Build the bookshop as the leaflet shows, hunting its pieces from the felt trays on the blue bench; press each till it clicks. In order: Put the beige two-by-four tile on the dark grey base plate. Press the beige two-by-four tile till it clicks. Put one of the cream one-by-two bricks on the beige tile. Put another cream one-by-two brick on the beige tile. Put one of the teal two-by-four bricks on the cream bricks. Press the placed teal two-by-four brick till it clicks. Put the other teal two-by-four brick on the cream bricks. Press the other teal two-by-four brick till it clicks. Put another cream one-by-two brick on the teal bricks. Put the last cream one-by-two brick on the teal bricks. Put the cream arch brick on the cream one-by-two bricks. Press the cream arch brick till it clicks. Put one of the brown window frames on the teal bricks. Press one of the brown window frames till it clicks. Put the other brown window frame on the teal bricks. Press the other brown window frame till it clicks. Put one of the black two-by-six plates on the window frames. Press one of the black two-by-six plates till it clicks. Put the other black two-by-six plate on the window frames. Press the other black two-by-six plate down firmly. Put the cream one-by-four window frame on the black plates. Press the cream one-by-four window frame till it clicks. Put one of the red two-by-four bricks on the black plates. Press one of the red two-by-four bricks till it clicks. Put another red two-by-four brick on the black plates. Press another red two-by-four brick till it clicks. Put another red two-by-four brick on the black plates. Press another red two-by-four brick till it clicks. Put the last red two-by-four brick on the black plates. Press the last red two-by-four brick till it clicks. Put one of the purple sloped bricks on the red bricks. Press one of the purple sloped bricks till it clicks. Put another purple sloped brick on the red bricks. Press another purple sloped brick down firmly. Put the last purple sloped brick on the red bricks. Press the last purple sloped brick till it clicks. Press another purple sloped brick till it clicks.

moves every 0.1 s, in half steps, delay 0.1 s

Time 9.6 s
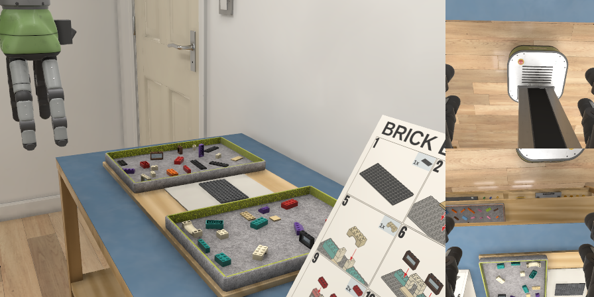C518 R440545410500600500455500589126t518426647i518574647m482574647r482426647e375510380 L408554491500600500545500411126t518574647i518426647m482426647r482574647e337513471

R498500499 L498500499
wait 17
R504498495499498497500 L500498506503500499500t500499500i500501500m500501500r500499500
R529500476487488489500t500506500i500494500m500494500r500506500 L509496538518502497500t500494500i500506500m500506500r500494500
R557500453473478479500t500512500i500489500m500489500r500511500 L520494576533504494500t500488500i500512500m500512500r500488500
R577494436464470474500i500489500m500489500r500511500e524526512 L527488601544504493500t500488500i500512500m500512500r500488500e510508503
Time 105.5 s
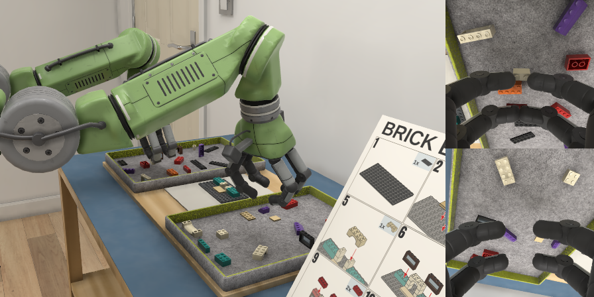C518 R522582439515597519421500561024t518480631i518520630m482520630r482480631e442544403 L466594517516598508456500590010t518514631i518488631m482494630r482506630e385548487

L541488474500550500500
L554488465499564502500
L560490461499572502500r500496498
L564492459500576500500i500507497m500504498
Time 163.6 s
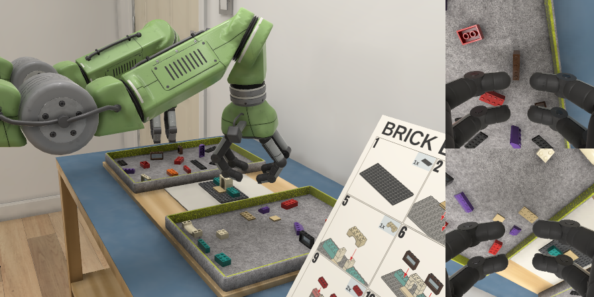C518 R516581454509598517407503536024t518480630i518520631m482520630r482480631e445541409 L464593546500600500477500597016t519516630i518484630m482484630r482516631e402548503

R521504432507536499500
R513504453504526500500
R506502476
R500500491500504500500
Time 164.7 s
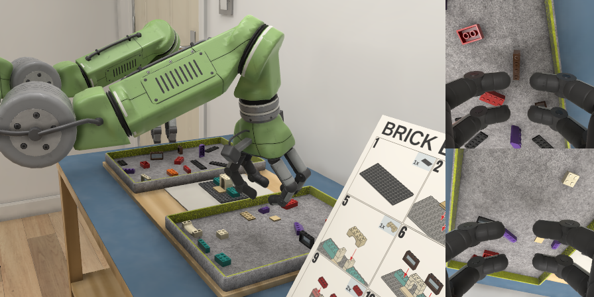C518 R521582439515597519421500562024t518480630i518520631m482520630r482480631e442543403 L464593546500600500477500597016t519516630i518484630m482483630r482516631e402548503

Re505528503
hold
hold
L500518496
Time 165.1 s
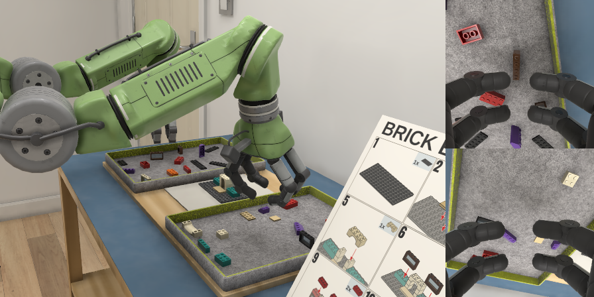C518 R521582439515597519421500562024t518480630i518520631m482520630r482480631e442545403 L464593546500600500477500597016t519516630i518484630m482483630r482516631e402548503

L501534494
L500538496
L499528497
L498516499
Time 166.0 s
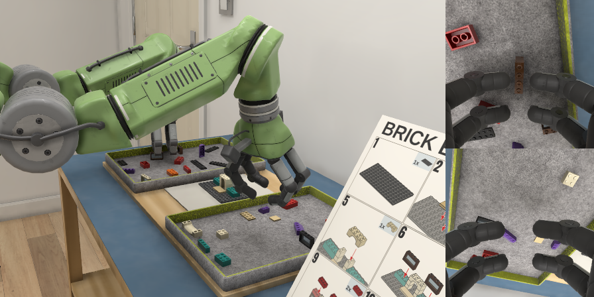C518 R521582439515597519421500562024t518480630i518520631m482520630r482480631e442544403 L465600545500600500477500597016t519516630i518484630m482484630r482516631e402552502

Lt500496500i500505500m500505500r500495500
Lt500497500i500505500m500505500r500495500
Lt500497500i500505500m500505500r500495500
Lt500499500i500502500m500505500r500495500
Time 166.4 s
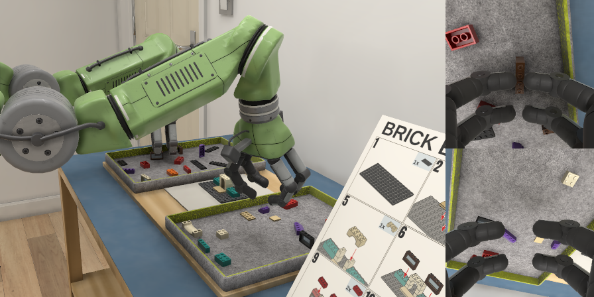C518 R521582439515597519421500562024t518480630i518520631m482520630r482480631e442544403 L465600545500600500477500597005t519510630i518489630m482489630r482510631e402552502

Lt500502500i500499500m500505500r500496500
Lt500499499i500503498m500501499r500498499
Lt500497498i500506497m500504497r500496497
L498498499r500496496
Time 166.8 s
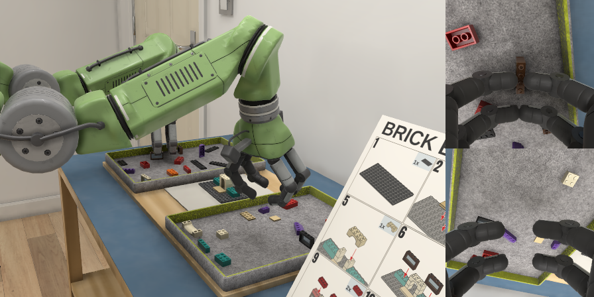C518 R521582439515597519421500562024t518480630i518520631m482520630r482480631e442544403 L465600545500600500477500597004t519511630i518490631m482493631r482506631e402552502

L498494499t500496498r500496497
L498488499
L498478499t500496498i500506497m500505498r500495498
L498470499t500495498i500508496m500506497r500494497
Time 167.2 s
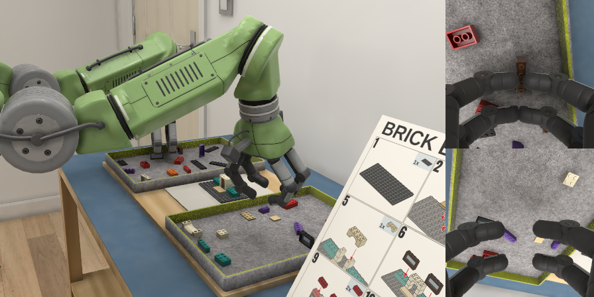C518 R521582439515597519421500562024t518480630i518520631m482520630r482480631e442544403 L465599545500600500477500597002t519510630i518491631m482493630r482506630e402551502

L498466499
L500468500t500494497i500509495m500507496r500493496
L500478500
hold
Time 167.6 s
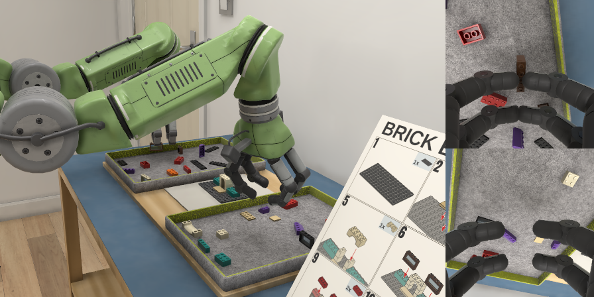C518 R521582439515597519421500562024t518480630i518520631m482520630r482480631e442544403 L465593545500600500477500597002t519510631i518491631m482494630r482505630e402548503

hold
hold
L508494484500510500500
L520488465500520500500
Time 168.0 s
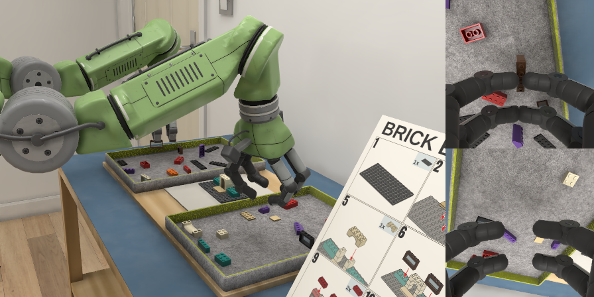C518 R521582439515597519421500562024t518480630i518520631m482520630r482480631e442544403 L465592545500600500477500597002t519509631i518491631m482494630r482505630e403547503

L536480444501532498500
L548474428499542497500
L557472415500552496500
L563472409500556496500
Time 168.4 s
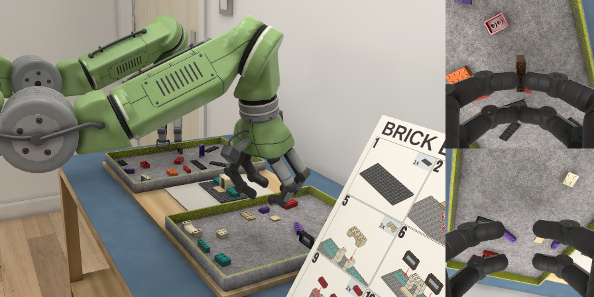C518 R521582439515597519421500562024t518480630i518520631m482520630r482480631e442544403 L472589535501600500498500600002t519509631i518491631m482494630r482505630e405546500

L565476405502558496500
L565478403500558496500
L565484403500558496500
L565486403500558496500
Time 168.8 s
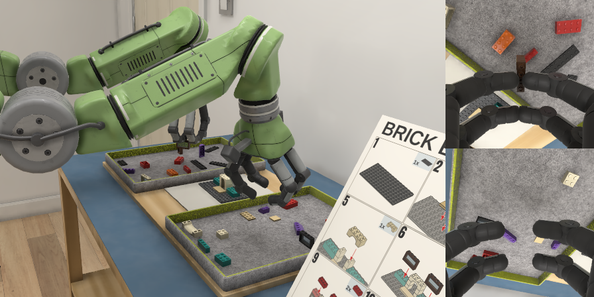C518 R521582439515597519421500562024t518480630i518520631m482520630r482480631e442544403 L485584516503600500538498593002t519509631i518491631m482494630r482505630e412544495

L565490403500560496500
L565492403500560496500
L565498405500558496500
L559506411500554496500
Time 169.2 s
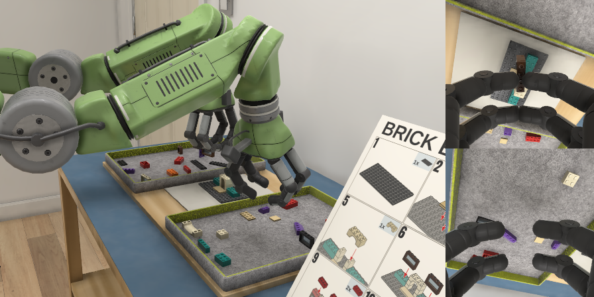C518 R521582439515597519421500562024t518480630i518520631m482520630r482480631e442544403 L499582496505600499572497569002t519509631i518491631m482494630r482505630e422542489

L542530436499538497500
L523550464499522497500
L506556488
L498544499499502497500
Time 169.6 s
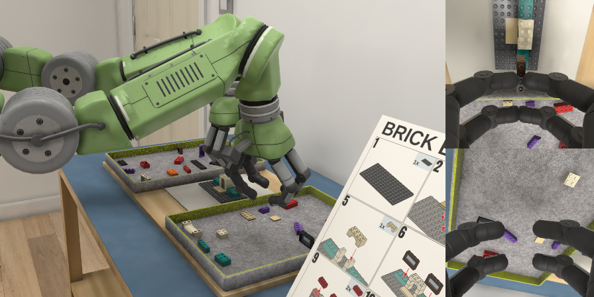C518 R521583438515597519421500562024t518480630i518520631m482520630r482480631e442544403 L509588482505600497589496546002t519509631i518491631m482494630r482505630e430542484

L495524504
hold
hold
hold
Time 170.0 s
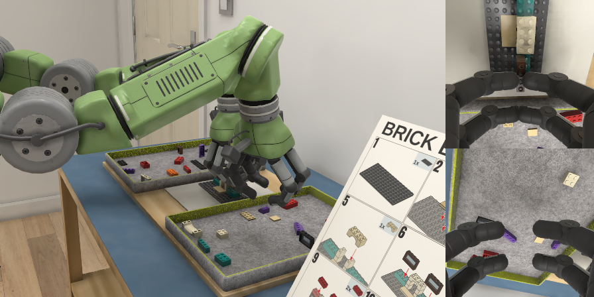C518 R521582439515597519421500562024t518480630i518520631m482520630r482480631e442544403 L509594482506600497589496545002t519509631i518491631m482494630r482505630e429546484

L496506503501500498500
L495512504
L495514504
L498508504
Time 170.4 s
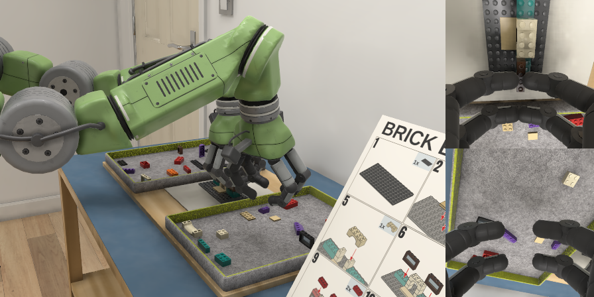C518 R521582439514597519421500562024t518480630i518520631m482520630r482480631e442544403 L509595483507600497589495545002t519509631i518491631m482494630r482505630e428547484

L499504502
hold
L496502500
L493502501
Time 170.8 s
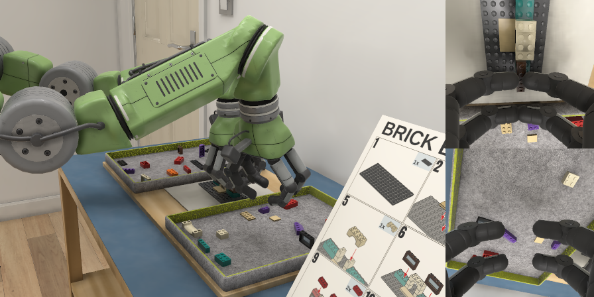C518 R521582439515597519421500562024t518480630i518520631m482520630r482480631e442544403 L509596483507600498589495545002t519510631i518491631m482494630r482505630e428547484

L495502502
L498502504
L499502502
hold
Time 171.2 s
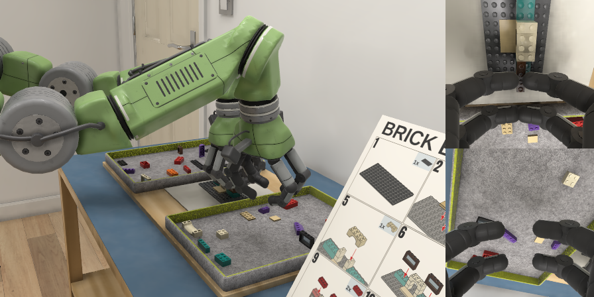C518 R521582439514597519421500562024t518480630i518520631m482520630r482480631e442544403 L509596483507600498589495545002t519510631i518491631m482494630r482505630e428547484

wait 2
L497504501
L497502501
L496500500t500495497i500507497m500505497r500494497
L496498500t500498499i500502499m500502499r500498499
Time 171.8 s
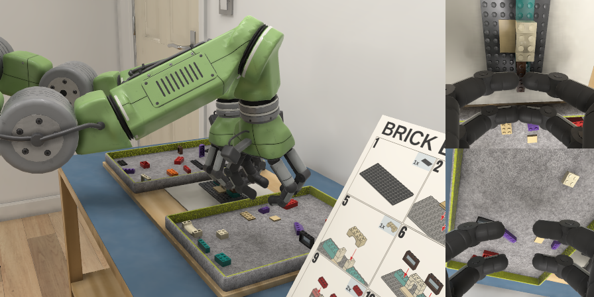C518 R521582439515597519421500562024t518480630i518520631m482520630r482480631e442544403 L509596483507600498589495545002t519510631i518491630m482494630r482505630e428547484

Lt500501500i500499500m500499500r500501500
Re504512502 Lt500502500e507510499
Lt500503500i500498500m500498500r500502500
L500498500t500503500i500497500m500498500r500502500
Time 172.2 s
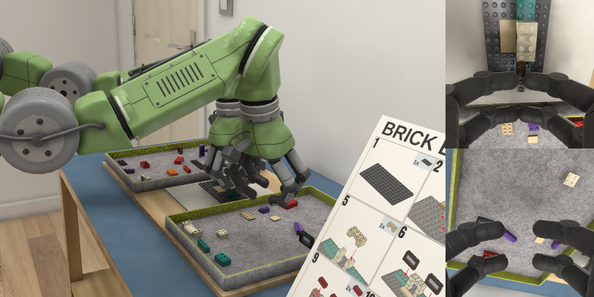C518 R521582439514597519421500562024t518480630i518520631m482520630r482480631e442545403 L508596483507600498589495545003t519510631i518491631m482492630r482507630e428548484

Lt500506500i500493500m500492500r500509500
hold
hold
hold
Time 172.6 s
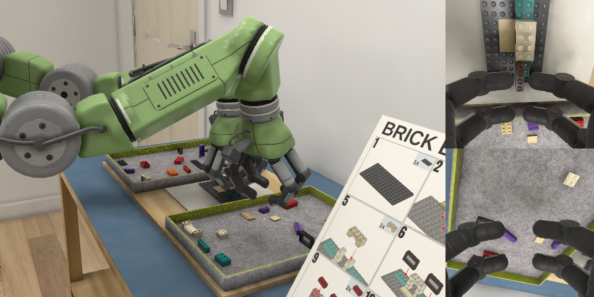C518 R521582439514597519421500562024t518480630i518520631m482520630r482480631e442546403 L509596483507600497589495545014t519516631i518486631m482487630r482513630e428548484

hold
Lt500499500
hold
L497490501
L496484500502500501500t500496500i500503500m500502501r500498501
L497488501503500508500t500495500i500505500m500504501r500495501
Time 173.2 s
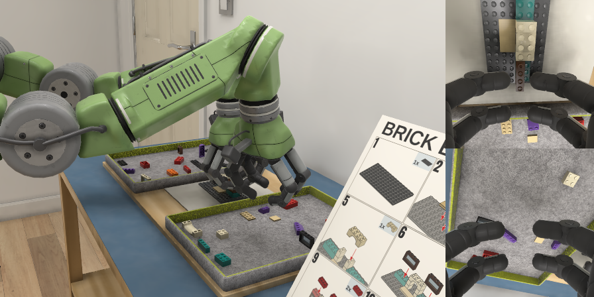C518 R521582439514597519421500562024t518480630i518520631m482520630r482480631e442546403 L509596483507600497589495545017t519516631i518484631m482484630r482516630e428548484

L498498499504500513500t500495500i500505500m500505500r500495500
L500500500503500511500t500496500i500505500m500505500r500494500
Lt500496500i500505500m500505500r500494500
Li500505500m500505500r500495500
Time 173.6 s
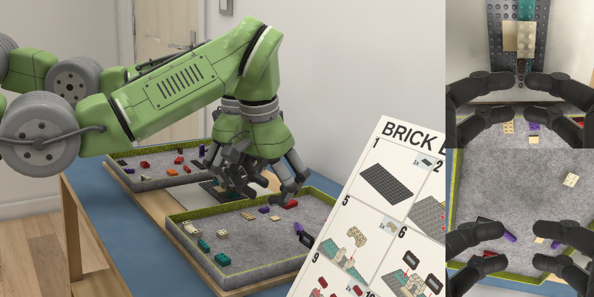C518 R521582439514597519421500562024t518480630i518520631m482520630r482480631e442546403 L509595483500600500590500545006t519511631i518489631m482489631r482511631e432544483

L495500502t500496500i500505500m500505500r500495500
L495508502t500496500i500505500m500505500
L496518500t500499499i500502499m500502499r500497499
L496526500t500497497i500506496m500506496r500493496
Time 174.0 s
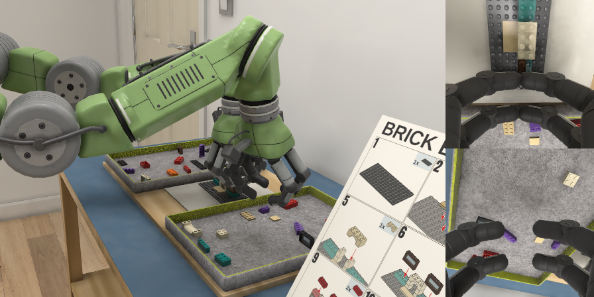C518 R521582439515597519421500562024t518480630i518520631m482520630r482480631e442546403 L508595483500600500590500545000t519507631i518493631m482493631r482507632e432544483

L493534501t500497498i500508495m500507495r500492495
L493530501m500508495r500492495
L493524501t500497501i500509497m500508495r500491495
L497506501m500509495
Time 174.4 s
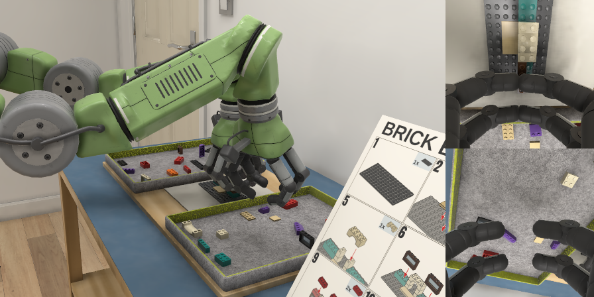C518 R521582438515597519421500562024t518480630i518520631m482520630r482480631e443546403 L508597483501600501590498545000t519505627i518493629m482494630r482505631e431545483

L499488502t500497501r500491495
L499474502t500501502i500504499m500504497r500497497
L498466499t500509501i500494500m500494499r500507499
L496468498t500514502i500487500m500487500r500514500
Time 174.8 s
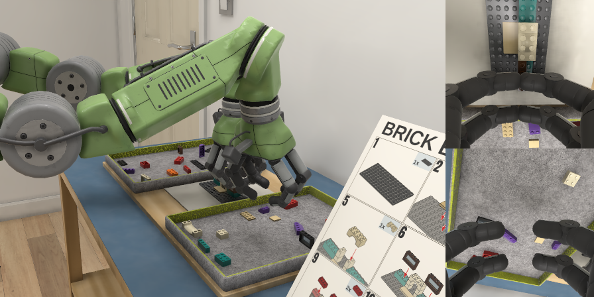C518 R521583439514597519421500562024t518480630i518520631m482520630r482480631e443546403 L509595483500600500590500545000t519506629i518494630m482494630r482505631e432544483

L496474498i500486501m500487501r500514501
L497484501t500507501i500490501r500510501
L497490501
Lt500501499
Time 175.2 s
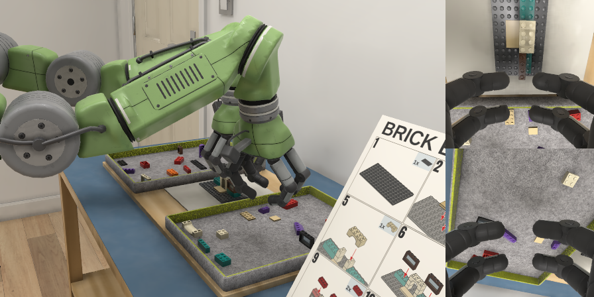C518 R521582438515597519421500562024t518480630i518520631m482520630r482480631e442546403 L508590483500600500590500544022t519519631i518482631m482482631r482519631e432542483

hold
hold
hold
R513498502495490502500t500504500i500497500m500498500r500503500 L486492518499490497500
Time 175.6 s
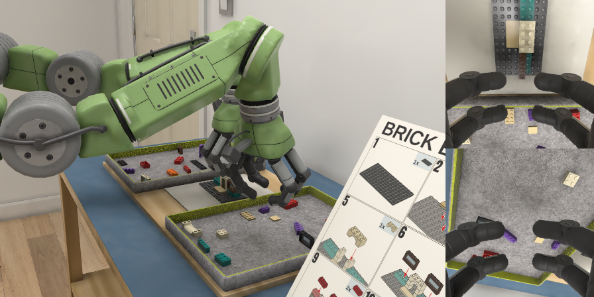C518 R521582439514597519421500562024t518480630i518520631m482520630r482480631e442546403 L508589483500600500590500545024t519520630i518480631m482480631r482520631e432541483

R531498505487480503500t500503499i500498499m500498499r500502499 L473486535497478496500
R554500508479466505500t500504499i500495498m500495498r500505498 L456480563496466494500
R571508510473456509500t500499500i500499500m500500501r500501500 L445476582495456493500
R586518513468448510500t500501500i500497499m500498499r500503499 L433476596494448490500
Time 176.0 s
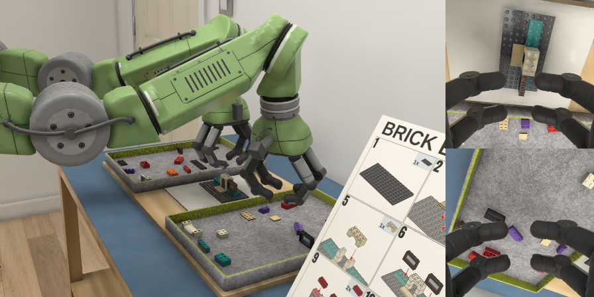C518 R529583439508599511412502547018t518483630i518517629m482517629r482483629e451543407 L502586492504600499580498559024t519520630i518480631m482480631r482520631e427543486

R590530513466444509500t500500501i500500501m500500501r500500501 L427478602492444489500
R581536513470448507500t500501500i500498500m500498500r500502500 L425482603492442489500
R565536509475458505500t500500501i500501501m500500501r500499501 L426484604494440490500
R545528505481470502500 L424490605494440490500
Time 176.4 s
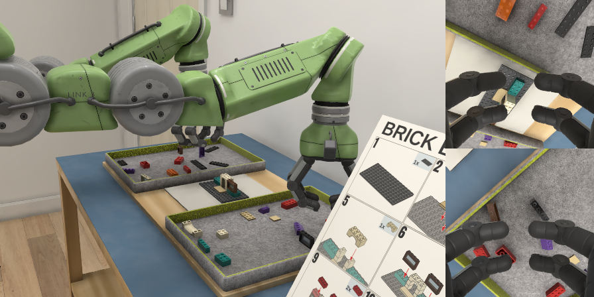C518 R546590441499600491401501512016t518483630i518515630m482516630r482484630e473536417 L489582512513599496551496586024t519520630i518480631m482480631r482520631e412546493

R530520502487480500500 L425494603494440490500
R513512500494488499500 L428500596494444490500
L437502587495450493500
L452504567496462494500
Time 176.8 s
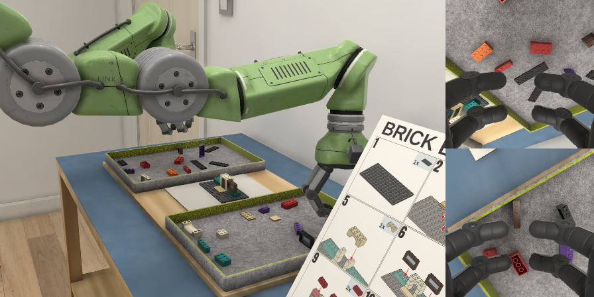C518 R552593441499598483400499499017t518483631i518516630m482516630r482483630e481533422 L475582532522598499513498599024t519520630i518480631m482480631r482520631e399548497

L467504546497474496500
L482502522
L492500507500496500500
hold
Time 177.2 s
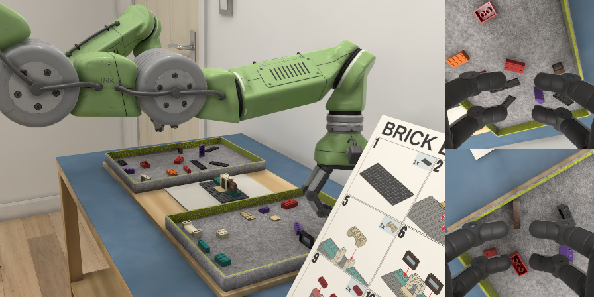C518 R552594441500599483400500499018t518483631i518516630m482516630r482483630e481533422 L469582541524597500497500600024t519520630i518480631m482480631r482520631e395549499

R498498499
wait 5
R499514502
R501532503
R499538502
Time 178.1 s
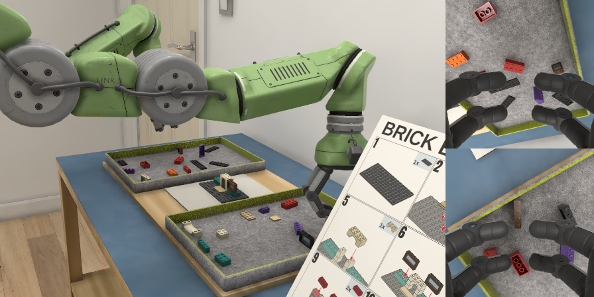C518 R552594441500599483400500499018t518483631i518516630m482516630r482483630e481534422 L469582541524597501497500600024t519520630i518480631m482480631r482520631e395549499

R500530500
R498514499
R498504499
hold
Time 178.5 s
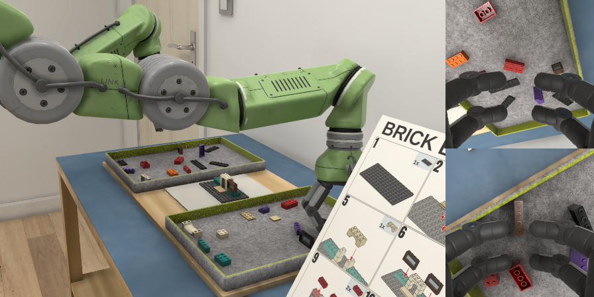C518 R553601442500599483400500499018t518483631i518516630m482516630r482483630e482535422 L469582541524597501497500600024t519520630i518480631m482480631r482520631e395549499

Rt500503499i500498500m500497500r500502500 L498500499
Rt500505499i500495500m500495500r500505500
Rt500505500
Rt500504500i500495500m500495500r500505500
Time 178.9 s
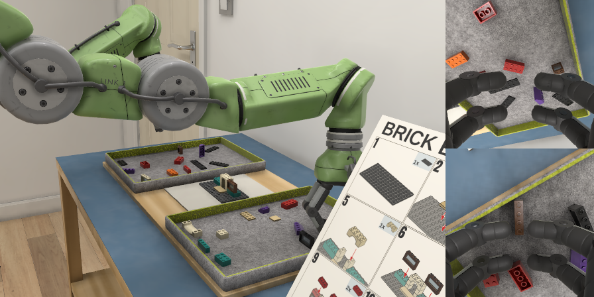C518 R553601442500599483400500499012t518486630i518514630m482514630r482486630e482536422 L469582541524597501497500600024t519520630i518480631m482480631r482520631e395549499

Rt500503500i500495500m500495500r500505500 L498498499
Rt500503500i500495500m500495500r500505500
Rt500503500i500495500m500495500r500505500
Rt500499500i500500499m500495500r500505500
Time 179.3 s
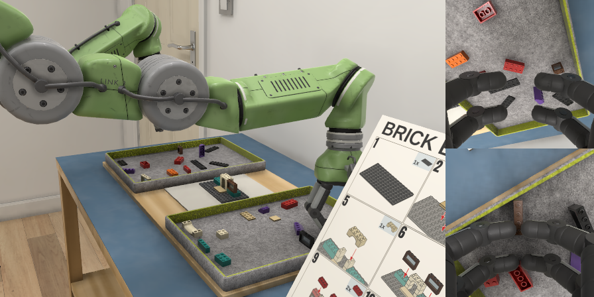C518 R553601442500599483400500499003t518490631i518509631m482508631r482492630e481536422 L469582541524597501497500600024t519520630i518480631m482480631r482520631e395549499

Rt500500499i500497498m500498499r500501499
Rt500502498i500494497m500496497r500504497
hold
R496494498t500504498m500496497r500505497
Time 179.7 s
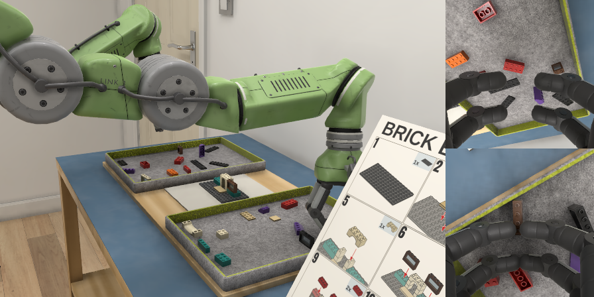C518 R553601442500599483400500499003t518489630i518508630m482506630r482493630e482535422 L469582541524597501497500600024t519520630i518480631m482480631r482520631e395549499

R496488498t500505498i500494497m500495497r500505497
R498478499i500493496m500494497r500506497
R498470499t500506497i500491495m500493496r500507496
R498464499
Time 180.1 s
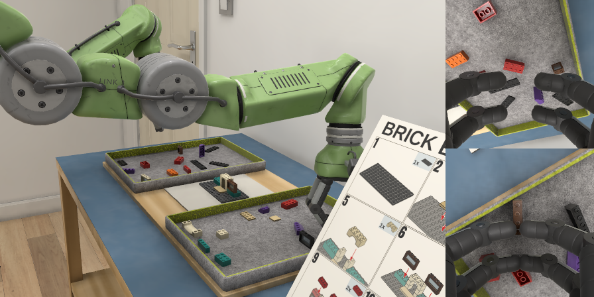C518 R553598442500599483400500499002t518490631i518508631m482506630r482494630e481535422 L469582541524597501497500600024t519520630i518480631m482480631r482520631e395549499

R498466499500502500500
R498478499
hold
hold
